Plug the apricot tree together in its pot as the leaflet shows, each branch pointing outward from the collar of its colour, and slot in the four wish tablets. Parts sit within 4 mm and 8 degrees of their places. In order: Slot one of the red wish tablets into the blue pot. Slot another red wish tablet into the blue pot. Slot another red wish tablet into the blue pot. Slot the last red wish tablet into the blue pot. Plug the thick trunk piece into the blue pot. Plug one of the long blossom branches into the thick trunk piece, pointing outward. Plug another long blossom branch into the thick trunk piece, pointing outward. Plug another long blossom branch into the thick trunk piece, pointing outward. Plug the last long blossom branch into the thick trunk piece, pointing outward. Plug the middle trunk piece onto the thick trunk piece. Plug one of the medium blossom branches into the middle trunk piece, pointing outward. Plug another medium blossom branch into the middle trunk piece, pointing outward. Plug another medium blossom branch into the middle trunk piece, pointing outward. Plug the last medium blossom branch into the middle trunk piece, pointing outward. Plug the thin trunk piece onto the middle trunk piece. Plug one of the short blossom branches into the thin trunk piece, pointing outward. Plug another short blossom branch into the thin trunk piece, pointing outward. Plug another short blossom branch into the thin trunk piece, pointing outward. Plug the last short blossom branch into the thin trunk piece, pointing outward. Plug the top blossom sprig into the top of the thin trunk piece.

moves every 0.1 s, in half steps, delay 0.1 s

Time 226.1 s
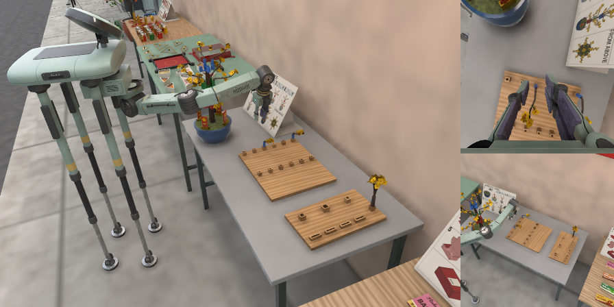C534 R527725643488596527588498548030e446683617

R517598466511528508500
R510574479507518504500
R506550489503510503500
R503520497
R501506499
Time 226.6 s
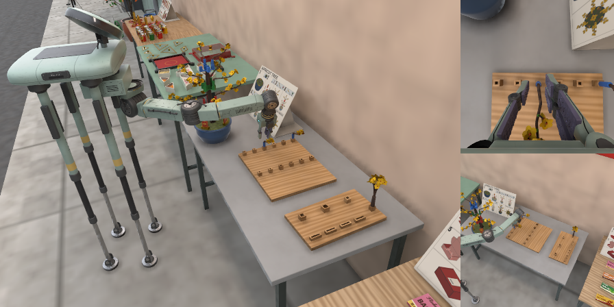C534 R529742638487593534594500534030e447692617

R500500500
hold
hold
R501512501501500499500
R501524501
R503544503
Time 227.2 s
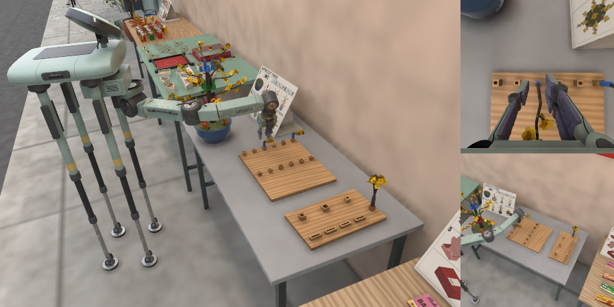C534 R530744639488593534594499534030e447693617

R503552503
R501548501
R500532500
R500514500
hold
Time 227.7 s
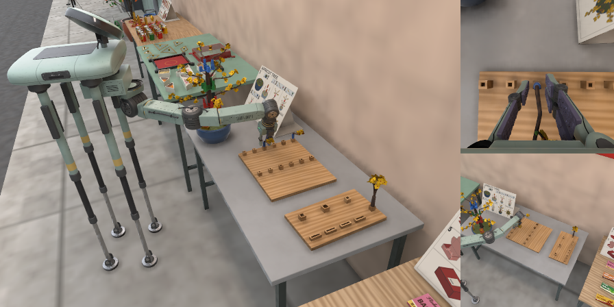C534 R530754639488593534594500534030e447698617

R500500500
R500500500500500500470
hold
hold
hold
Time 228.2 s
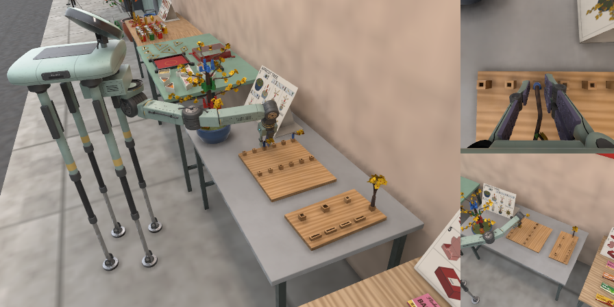C534 R530754639488593534594500534020e447698617

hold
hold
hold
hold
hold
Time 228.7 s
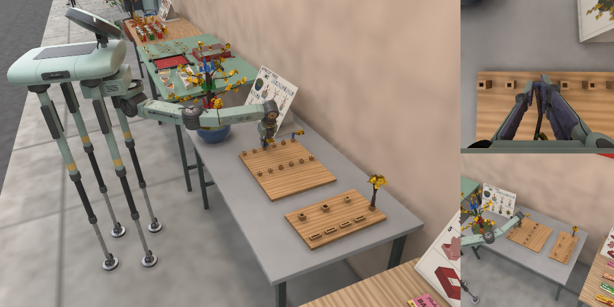C534 R530754639488593534594500534012e447698617

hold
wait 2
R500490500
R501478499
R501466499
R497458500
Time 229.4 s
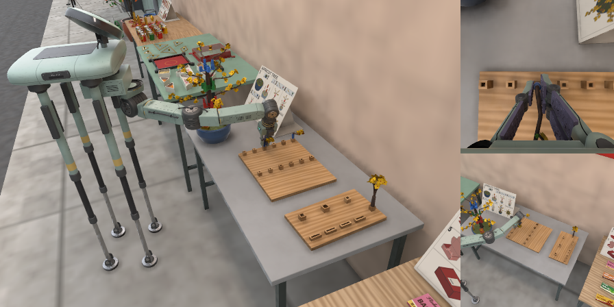C534 R530751639488593534594499534013e447696617

R487442504499508501500
R475424509497516500500
R458404517496528501500
R442388525496536504500
R431382530497542506500
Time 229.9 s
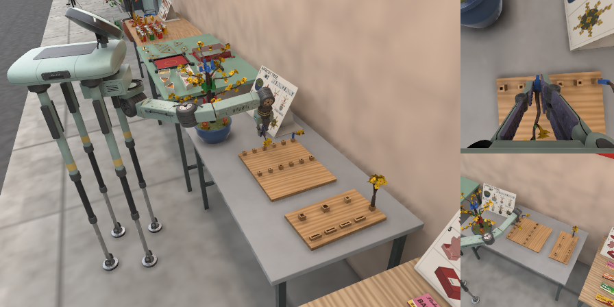C534 R524733641493594533598500520012e438687605

R428382533497542506500
R425384533497544506500
R425386536499544504500
R423388539499544504500e440424475
R420390539499544504500
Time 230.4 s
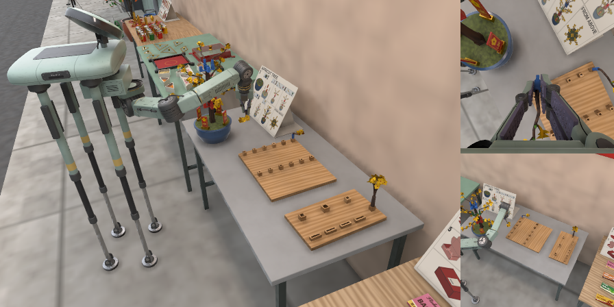C534 R505703650503595531598503482012e423669595

R417394542497546503500
R416398546499546501500e453446493
R416402549499546501500e467460499
R416404549500546500500e473462505
R411404553500548500500e480462512
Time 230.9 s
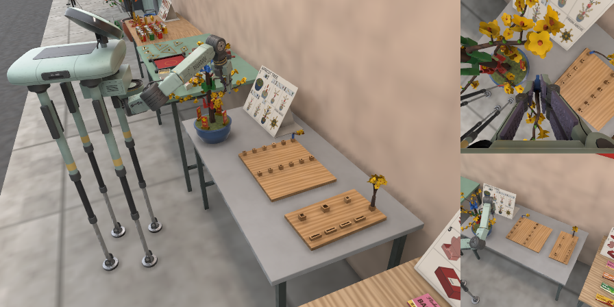C534 R484677661514596525583503444012e411654593

R410410557500548500500e485458519
R410414566501550499500e490452527
R414422573501550496500e498448537
R427438580501548496500e515454548
R439454583503544494500e530462555
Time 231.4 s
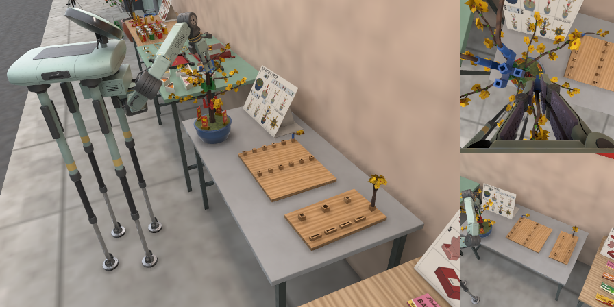C534 R461655678527595516551500414012e409642601

R464480563501530496500e533480544
R481496540500518497500e529494528
R492504517501508499500e516502513
R497502506
hold
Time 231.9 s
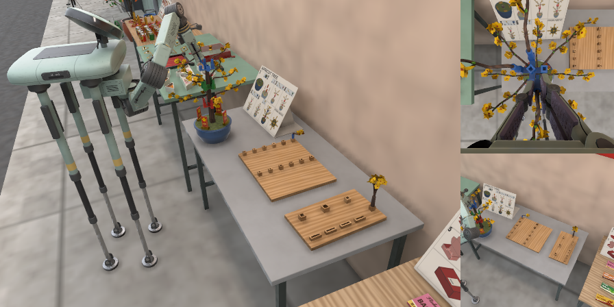C534 R454652689532594511533499405012e415640607

hold
hold
hold
hold
hold
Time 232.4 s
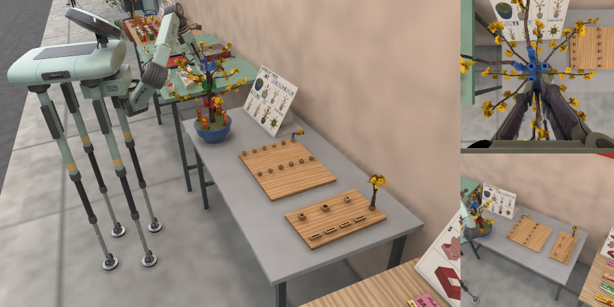C534 R454652689532594511533500406012e415640607

hold
R501500501500500503500
R504498507497500509500e521500518
R506498514495502517500e540502536
R510500521492502523500e553502552
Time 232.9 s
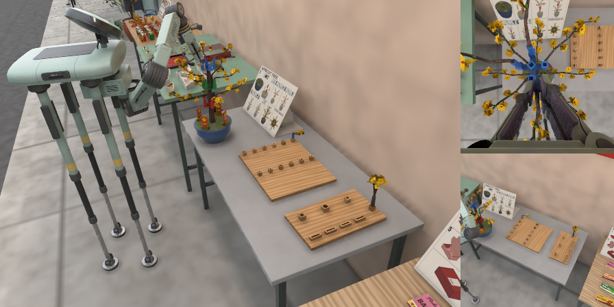C534 R454651690529595510533500406012e419640611

R513504524489502526500e551502556
R509510517490502518500e537504539
R503518508
R499514501499500501500
R500506500
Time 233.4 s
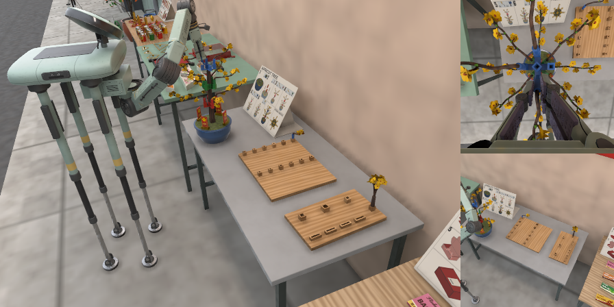C534 R456654694514599503531498405012e426641618

hold
hold
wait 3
R500502500501502501500
R500506500
R500506500
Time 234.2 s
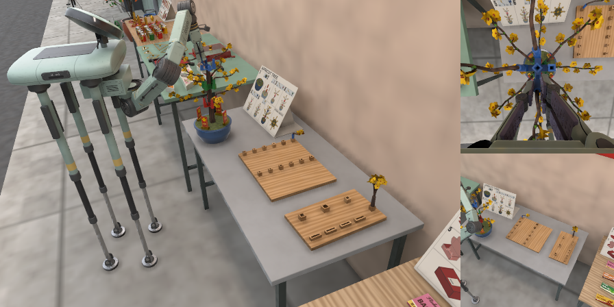C534 R456654694513599504531499405012e427642618

R500504500
R500504500
R500506500
R500508500
R500508500
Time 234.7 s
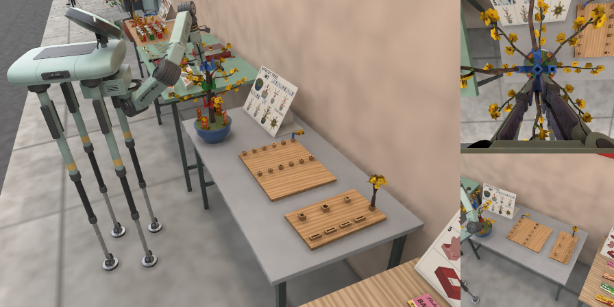C534 R456656694513599504531499405012e427642618

hold
hold
hold
R500496500
R500492500
R497492500
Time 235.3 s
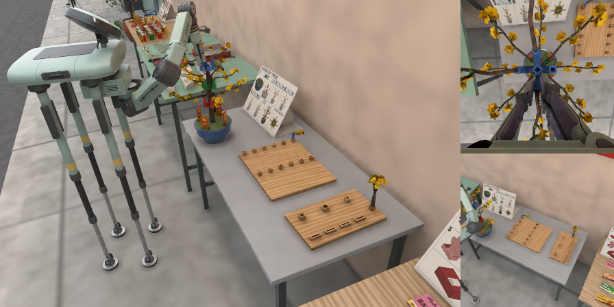C534 R456655694513599504531500405012e427642618

hold
hold
R499500499
R499504499
R500506500
R500508500
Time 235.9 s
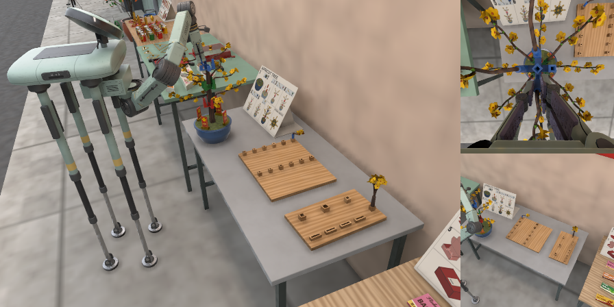C534 R456655694513599504531499405012e426642617

R500506500
R500504500
hold
hold
R500496500
R501490501
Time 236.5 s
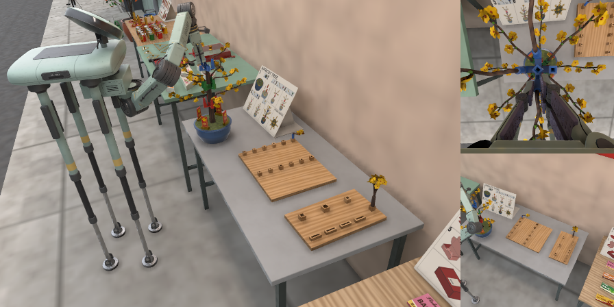C534 R456656694513599504531499405012e426642617

R504490501
R507496501
hold
R503502503
R501504501
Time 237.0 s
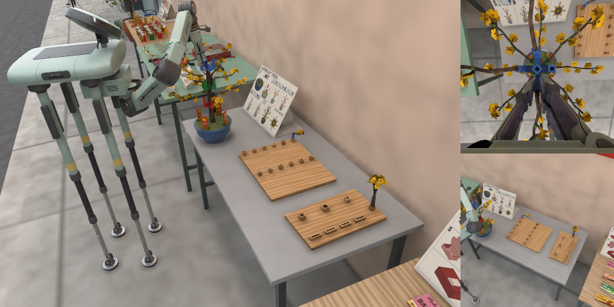C534 R457655694513599504531500405012e427642618

R500506500
R500508500
R500508500
hold
hold
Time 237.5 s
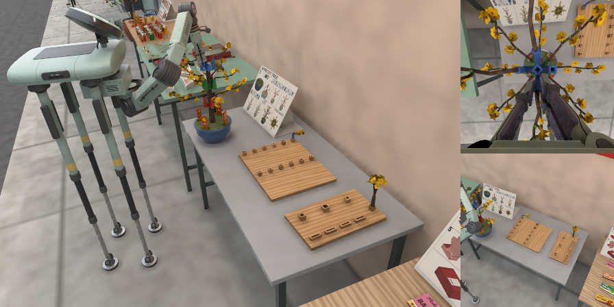C534 R457656694514599504531500405012e427642618

hold
R500498500
R500492500
R499492499
R497494494
hold
R499502499
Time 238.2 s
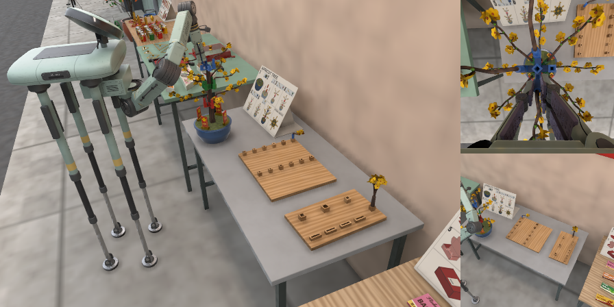C534 R456655694513599504531499405012e426642618

R500504500
R500506500
R500508500
R500508500
hold
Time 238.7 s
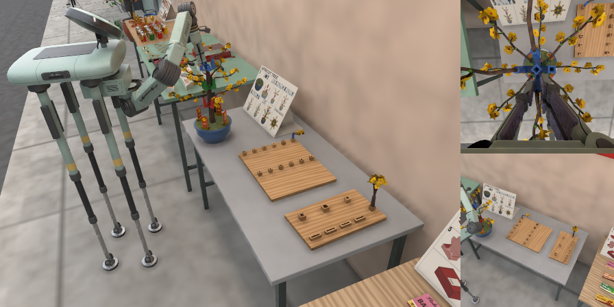C534 R456656694513599504531499405012e426642617

hold
hold
R500498500
R501492501
R500492503
R497494506
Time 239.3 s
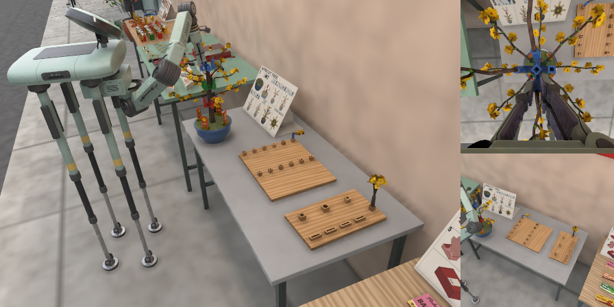C534 R456655694513599504531500405012e426642618

hold
R500502503
R500506500
R500506500
R500506500
